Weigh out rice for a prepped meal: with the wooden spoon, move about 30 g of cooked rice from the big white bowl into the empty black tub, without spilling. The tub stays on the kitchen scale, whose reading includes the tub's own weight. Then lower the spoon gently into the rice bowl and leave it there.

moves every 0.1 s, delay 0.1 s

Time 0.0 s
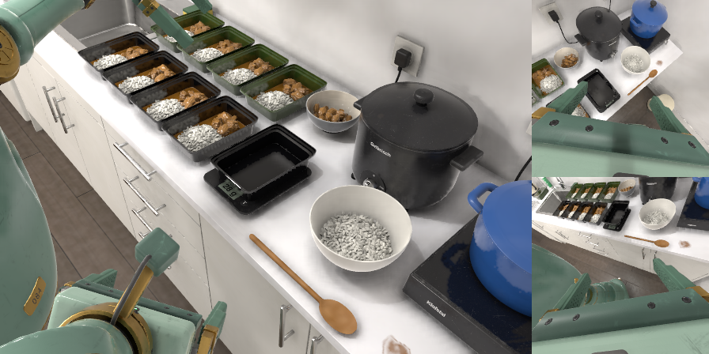C545 R476611321511567573596513474110e431621243 L476596443565576490481503402110e407599494

hold
L501504498500501500500
L504512495500502500491
L507523490500504500500
L511533486500506500492
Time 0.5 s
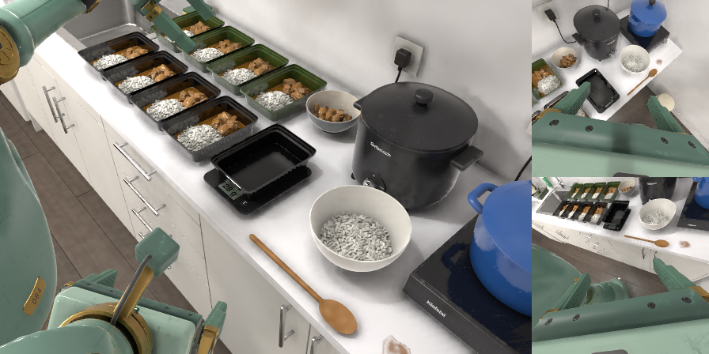C545 R476611321511567573596513474110e431621243 L477601441564576488478503402101e409604494

L513540483500507500500
L514544482500508501493e514549484
L514546480500509501500
L515547480500509500492
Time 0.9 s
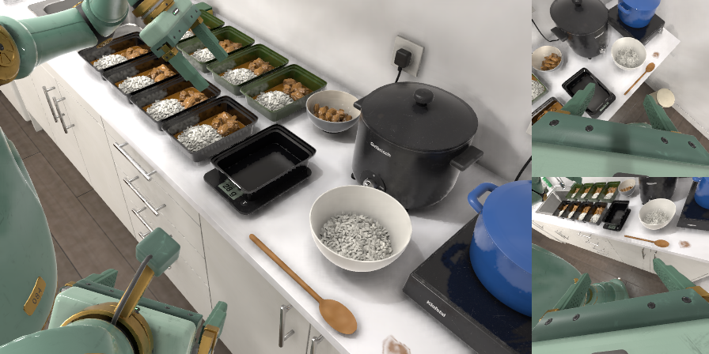C545 R476611321511567573596513474110e431621243 L483619433562576480467503406086e415623487

L515547480500508500500
R499499500 L514547480500508500493e502553466
L514547480500508500500e499551462
L515548480500508500493e495546460
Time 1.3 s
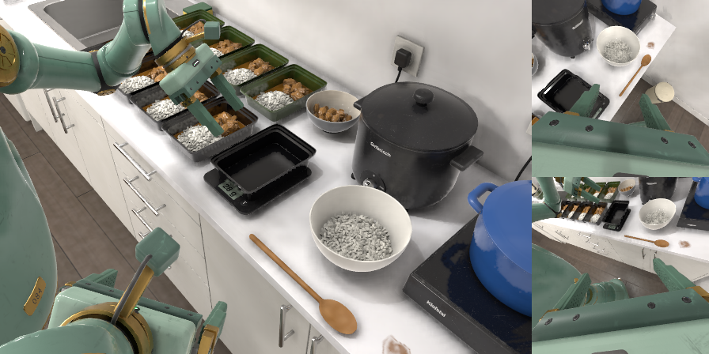C545 R476611321511567573596513474110e431621243 L488637425559576474457502410071e416640478

L515547480500508500500e492539461
L514547481500508500492e491534462
L514547481500509500500e491528465
L515547481500509500493e493522467
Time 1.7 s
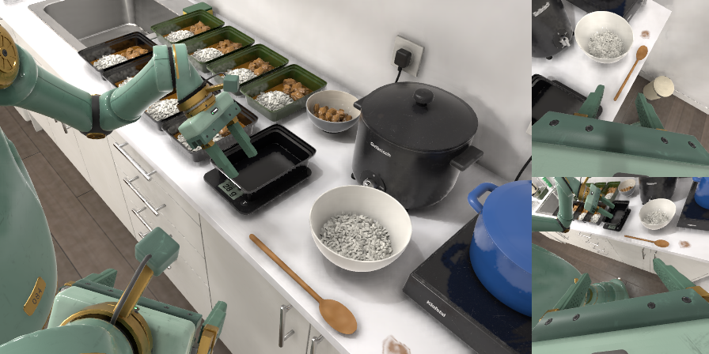C545 R476610321511567573596513474110e431621243 L495659416554577466445502417056e412659458

L515547481500508501500e494518470
L514547481500508500492e496514474
L514545482499508500500e498508484
L513541482499507500500e505488520
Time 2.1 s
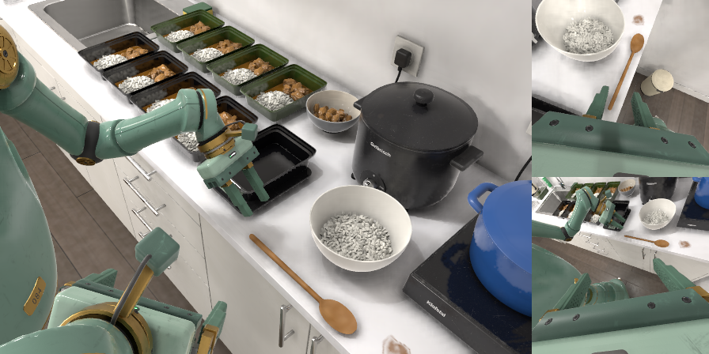C545 R476611321511567573596513474110e431621243 L500676408549577460436501423041e410664449

L511533487500505500500e512472545
L507525495500504500500e515468545
L504515499e511477529
L502507501e506487515
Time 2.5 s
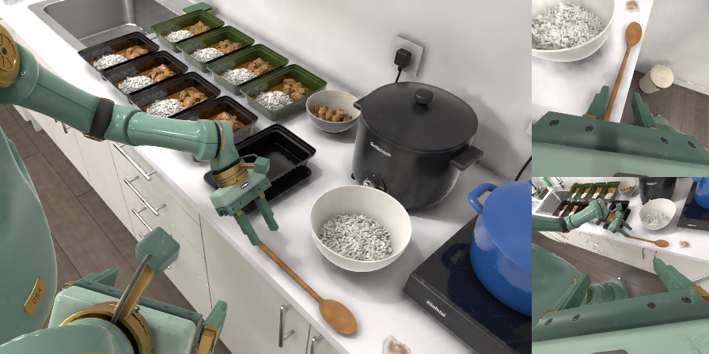C545 R476610322511567573596513474110e431621243 L503690402546577456430500429041e416655462

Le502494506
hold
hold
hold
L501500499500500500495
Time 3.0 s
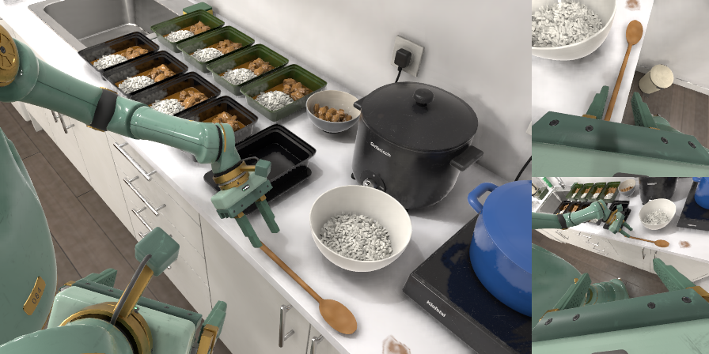C545 R476610322511567573596513474110e431621243 L504690403546577455430500429041e416654464

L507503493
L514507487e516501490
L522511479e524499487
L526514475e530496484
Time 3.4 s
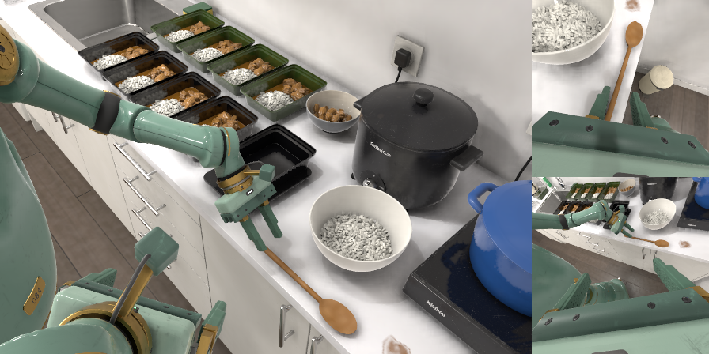C545 R476610321511567573596513474110e431621243 L508693399546577455430500429036e422654460

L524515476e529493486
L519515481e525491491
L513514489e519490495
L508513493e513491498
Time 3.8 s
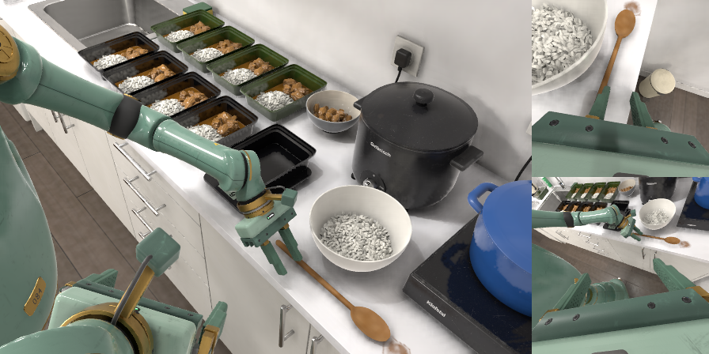C545 R476611321511567573596513474110e431621243 L516698390545577455430500429036e431652455

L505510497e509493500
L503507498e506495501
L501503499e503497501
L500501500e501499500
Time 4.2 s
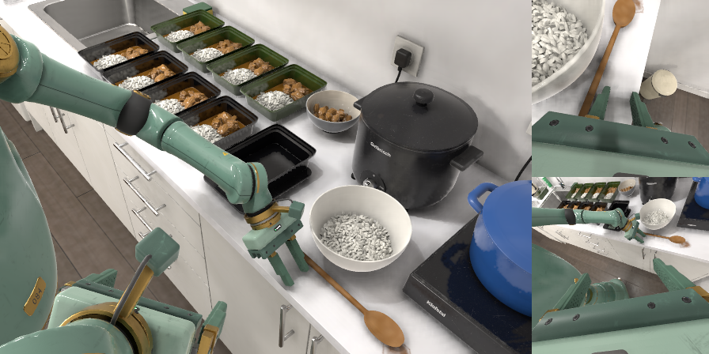C545 R476610321511567573596513474110e431621243 L519703388546577455430500429036e436648454

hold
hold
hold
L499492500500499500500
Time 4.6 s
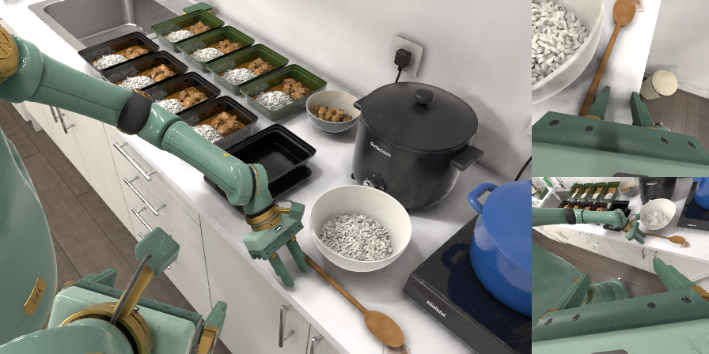C545 R476610321511567573596513474110e431621243 L519703388546577455430500429036e436648454

L499486502500497500500
L499487508500491500500
L499493513500486500500
L498496516500482500500
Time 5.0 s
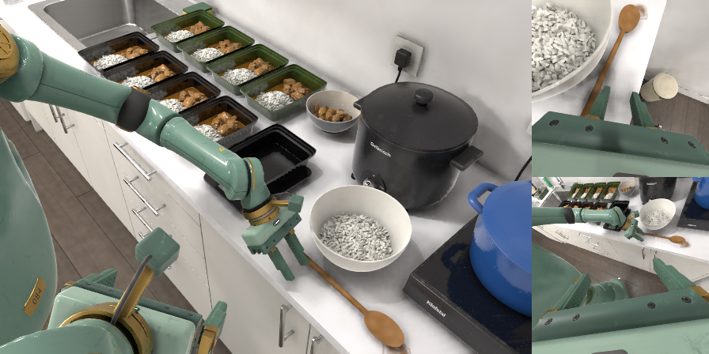C545 R476610321511567574596513474110e431621243 L518699391550577461438500421036e434648457

L498498518500481499500
L500500519500482499500
L503501518500485500500
L508503516500491500500
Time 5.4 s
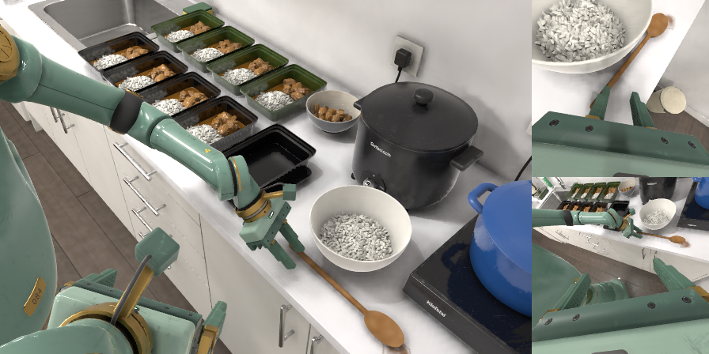C545 R476610321511567574596513474110e431621243 L519699398559577474460500408036e430651457

L510507512500496500500
L506509506
L498509498
L491506491
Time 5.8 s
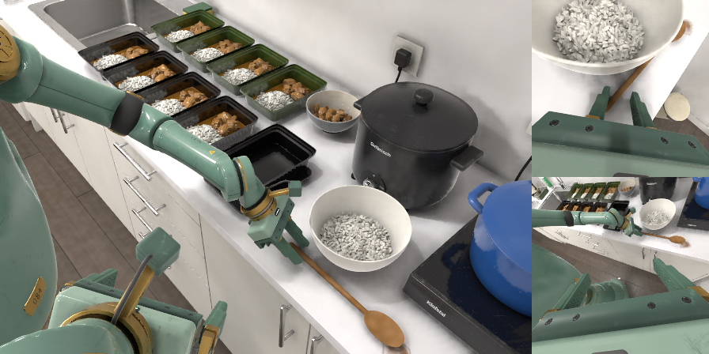C545 R476610321511567573596513474110e431621243 L521702401560577476463500407036e430651456

L486502487
L485500486
L485500485
L488500483e494509490
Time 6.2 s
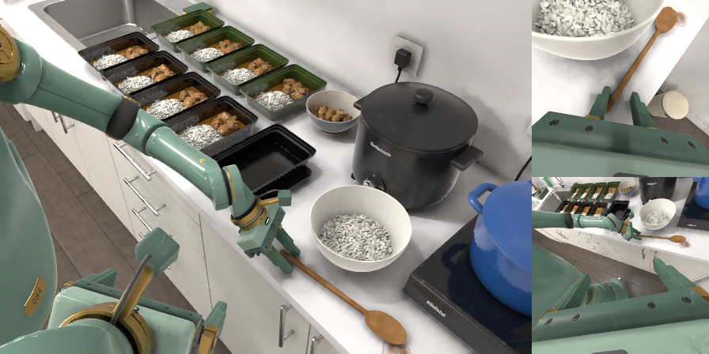C545 R476610321511567574596513474110e431621243 L515703395560577477463500407036e428654455

L491500481
L495500480500499500500
L498499479
L499499479500498500500
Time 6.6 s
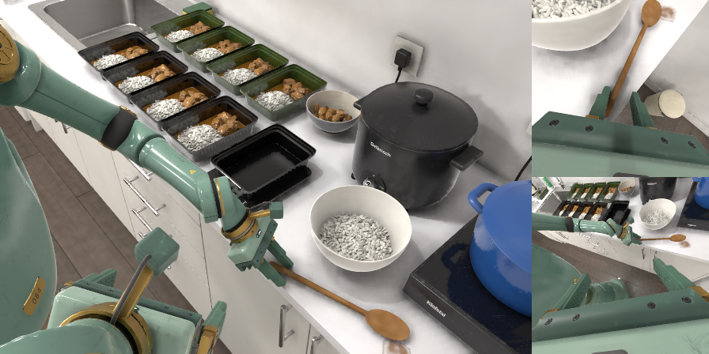C545 R476610321511567573596513474110e431621243 L513703387560577477464500407036e427657450

L500499479
L503499481
L507498485500499500500
L513497489500498500500
